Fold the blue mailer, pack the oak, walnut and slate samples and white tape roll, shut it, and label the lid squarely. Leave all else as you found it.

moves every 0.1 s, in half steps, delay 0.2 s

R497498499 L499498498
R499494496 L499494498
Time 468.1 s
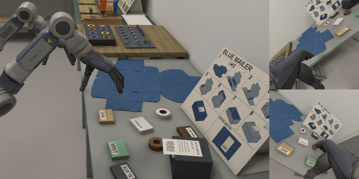C527 R478616471500600500598500518096t515488623i521606624m504606625r487607622l472604602e401620450 L426631554500600500402500483096t515512623i521394624m504394625r487393622l472396602e345633560

R499486496e502486499 L497484497e500486500
R499472496e500474500 L497472497e499474498
R497460499e500460500 L497460497e500462500
R497450499e502454499 L499450498e505456503
R497450497e504454499 L499450498e505454503
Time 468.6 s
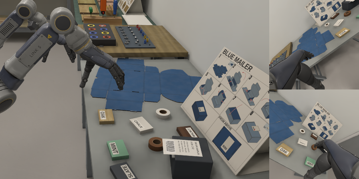C527 R478612471500600500598500518096t515488623i521606624m504606625r487607622l472604602e401617450 L426627554500600500402500483096t515512623i521394624m504394625r487393622l472396602e345630560

R499456496e502458499 L499456498e502460499
R499456498e502458499 L497456499e500458500
R499460498e500460500 L497458499e500460500
R499460496e500462500 L497458499e502462499
R497460497e500460500 L499458496e502462499
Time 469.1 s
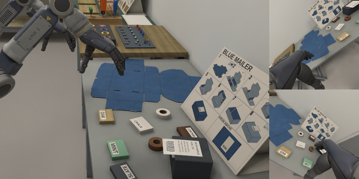C527 R478599471500600500598500518096t515488623i521606624m504606625r487607622l472604602e402604450 L426615554500600500402500483096t515512623i521394624m504394625r487393622l472396602e345618561

R497458497e500460500 L499458496e502460499
R497460497e500460500 L499460496e499462498
R499458498e502458499 L497458499e500460500
R499460498e502460499 L497460499e500462500
R499462496e502464499 L499462498e500464500
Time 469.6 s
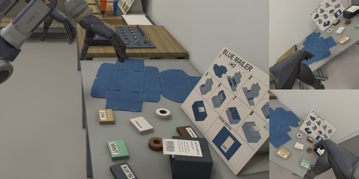C527 R478588471500600500598500518096t515488623i521606624m504606625r487607622l472604602e402594450 L426604554500600500402500483096t515512623i521394624m504394625r487393622l472396602e345607561

R497464497e500466500 L499464496e499466498
R497472497e497470499 L499470496e497470497
R497484499e497484499 L497484497
Re500494500
hold
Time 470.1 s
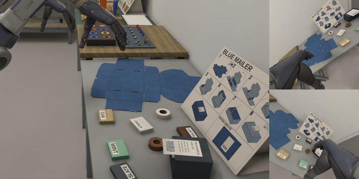C527 R478579471500600500598500518096t515488623i521606624m504606625r487607622l472604602e401584450 L426595554500600500402500483096t515512623i521394624m504394625r487393622l472396602e345597560

L499496498
hold
hold
Lm500502500
Li498500500m500519499r500511501l500502501
Li496500500m500544485r500542494l502524507
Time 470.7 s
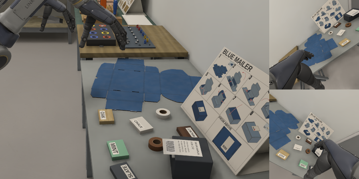C527 R478579471500600500598500518096t515488623i521606624m504606625r487607622l472604602e401583450 L426595554500600500402500483096t515512623i521394624m504394625r487393622l472396602e345596560

Li495500500m501555462r502564467l506554496
Lm502541456r503551448l507561468
Li498500500m502518469l504538454
Lm501504487l502511463
Lm501501493l500500483
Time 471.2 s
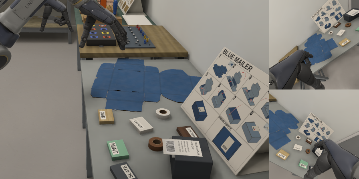C527 R478579471500600500598500518096t515488623i521606624m504606625r487607622l472604602e401583450 L426595554500600500402500483072t515512623i516396624m505454585r490460581l478458587e345596560

Lr500500495l501500494
Rm500498500 Ll500500498
Ri498500500m500481499r500489501l500498501 Lm500500499r500499497
Ri496500500m500456485r500458494l502476507 Lr500500499
Ri495500500m502445462r502437467l506446496
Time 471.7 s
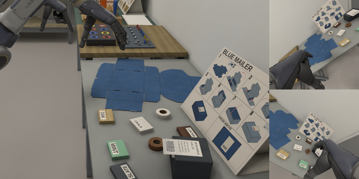C527 R478579471500600500598500518096t515488623i521606624m504605625r487606622l472604602e401583450 L426595554500600500402500483072t515512623i515394624m507456575r490460567l479461560e345596560

Rm502458456r503449447l507439468
Ri498500500m502482469r502476456l505461455
Rr501496479l501489465
Rm500499494l500501483
Rm500500495r500500498
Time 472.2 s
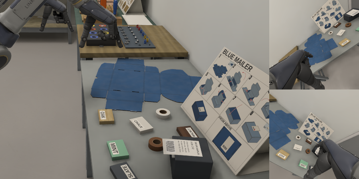C527 R478579471500600500598500518072t515488623i516604624m506544580r490540572l479538570e401583450 L426595554500600500402500483072t515512623i515394624m507456575r490460566l479461560e345596560

R500498494r500501496l501500497
R505498488501502497500
R512496479500504494500r500500498e515510489
R521494468499508492500r500500499e527518479
R528494457498510488500e535524472
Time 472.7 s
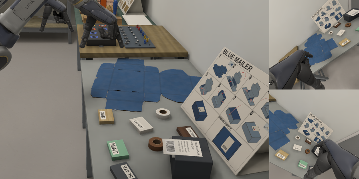C527 R479579470501600500599499517072t515488623i516605624m506544574r490540567l479539560e402584450 L426595554500600500402500483072t515512623i515394624m507456575r490460566l479461560e345596560

R534496449498510486500e542532461
R537494444497510484500e544534454
R535498438495510483500e547538445
R532504437492508482500e546546435
R529514438492506482500e545552423
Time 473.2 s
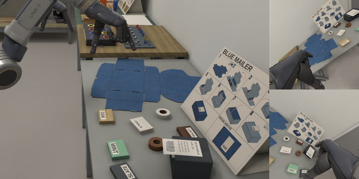C527 R489578457514599496599487508072t515488623i516605624m506544574r490540566l479539560e411591441 L426595554500600500402500483072t515512623i515394624m507456575r490460566l479461560e345596560

R523524442489504485500e542550415
R516538446488500489500e536550409
R509552451487496494500e526550404
R500562454491496497500e516548400
R492568456497496499500e509546396
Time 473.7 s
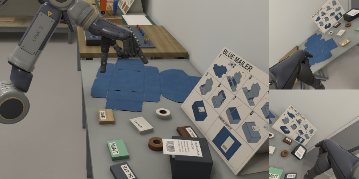C527 R496585442527595486596474507072t515488623i516605624m506544574r490540566l479539560e422604420 L426595554500600500402500483072t515512623i515394624m507456575r490460566l479461560e345596560

R483574459503496503500e501542397
R472580465507496510500e494536401
R462584472511496513500e485532408
R455586477510496518500e478530417
R448582481511496520500e473524429
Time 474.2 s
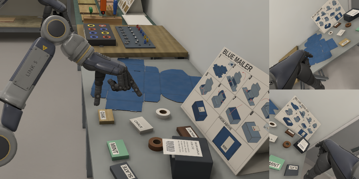C527 R492605432524596487597477510072t515488623i516605624m506544574r490540566l479539560e424616392 L426595554500600500402500483072t515512623i515394624m507456575r490460566l479461560e345596560

R445576484511496520500e472522440
R446566488509496520500e473518450
R451554492508496518500e477514461
R458542494507498517500e480510471
R467530496506498513500e487508479
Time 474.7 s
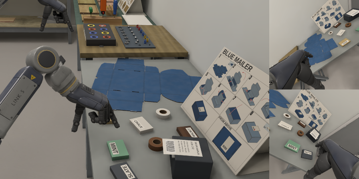C527 R477626428508600496599493513072t515488623i516605624m506544574r490540566l479539560e416624374 L426595554500600500402500483072t515512623i515394624m507456575r490460566l479461560e345596560

R478516497e492504488
R491506497501500504500
hold
R499498498500500500500
hold
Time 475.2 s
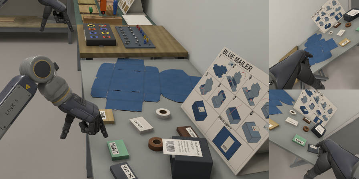C527 R471632428500600500599500513072t515488623i516605624m506544574r490540566l479539560e412626368 L426595554500600500402500483072t515512623i515394624m507456575r490460566l479461560e345596560

hold
hold
hold
R499498496
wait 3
L499498498
L505498496500502500500
L517500495500508500500
L530500490500514500500
L546500485499518498500e547500497
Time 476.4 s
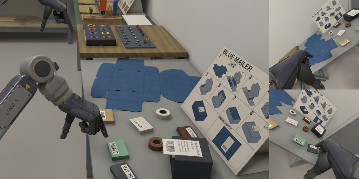C527 R471632428500600500599500513072t515488623i516605624m506544574r490540566l479539560e413626368 L427595554500600500401500483072t515512623i515394624m507456575r490460566l479461560e345596560

L559504481497522499500e559504494
L572508475497528499500e568502491
L583510465499532498500e575500486
L590514454499536498500e584498480
L597520444499540498500e589502469
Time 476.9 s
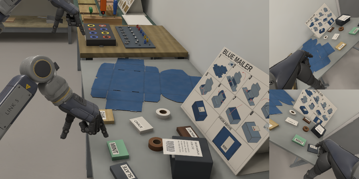C527 R471632428500600500599500513072t515488623i516605624m506544574r490540566l479539560e413626368 L441596550500600498400500502072t515512623i515394624m507456575r490460566l479461560e358596559

L600526432499542498500e593500462
L600534420499542498500e592500454
L597540410499542498500e591500444
L592546399499542498500e585500437
L580550390501542497500e579502431
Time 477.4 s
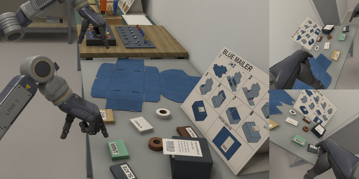C527 R471632428500600500599500513072t515488623i516605624m506544574r490540566l479539560e413626368 L468603534500600497408501539072t515512623i515394624m507456575r490460566l479461560e382596551

L571554387501540497500e573502426
L558556387501538497500e566500424
L546554389501536497500
L534552395501532497500
L522548405501528497500
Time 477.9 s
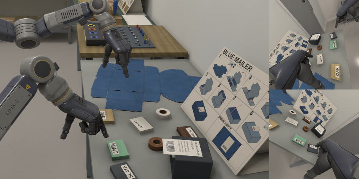C527 R471632428500600500599500513072t515488623i516605624m506544574r490540566l479539560e413626368 L489617505499600498429501571072t515512623i515394624m507456575r490460566l479461560e403595532

L514542418501524497500
L508534432501520497500
L501526451502514499500
L498516469502508499500
L498508486
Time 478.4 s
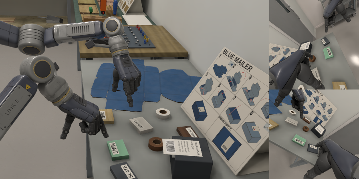C527 R471632428500600500599500513072t515488623i516605624m506544574r490540566l479539560e413626368 L496630481500600499450500587072t515512623i515394624m507456575r490460566l479461560e412595516

hold
hold
hold
hold
hold
L496496499
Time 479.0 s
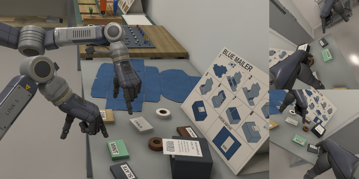C527 R471632428500600500599500513072t515488623i516605624m506544574r490540566l479539560e413626368 L496632477500600500453500588072t515512623i515394624m507456575r490460566l479461560e413596513

hold
hold
L496498501
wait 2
B505504505
B513511514
R499500504 B522519525
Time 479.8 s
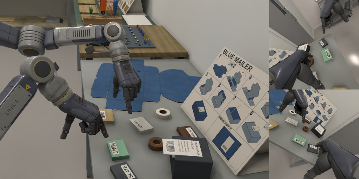C527 R471632428500600500599500513072t515488623i516605624m506544574r490540566l479539560e413626368 L496632477500600500453500588072t515512623i515394624m507456575r490460566l479461560e412596514

B530527534
B537534541
B543539547
B546542552
B547543554
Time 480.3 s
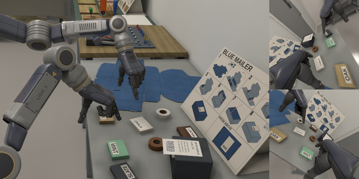C527 R480632450500600500598500522072t515488623i516605624m506544574r490540566l479539560e429626390 L501632501500600501446499584072t515512623i515394624m507456575r490460566l479461560e415595534

B547544554
B546543552
B543539549
B538534543
B531528536
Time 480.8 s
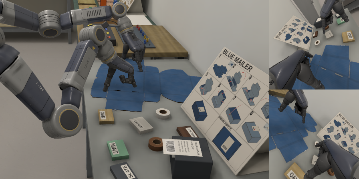C527 R494632512500600500591500542072t515488623i516605624m506544574r490540566l479539560e455626438 L503632567500600500429500570072t515512623i515394624m507456575r490460566l479461560e412596577

B524522527
B516514518
hold
hold
L499496490
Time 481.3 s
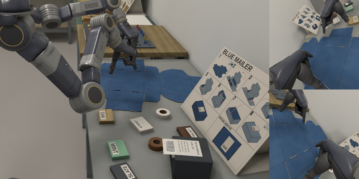C527 R495632549500600499585500553072t515488623i516605624m506544574r490540566l479539560e467626470 L498632604500600500421500561072t515512623i515394624m507456575r490460566l479461560e406596603

hold
hold
hold
hold
hold
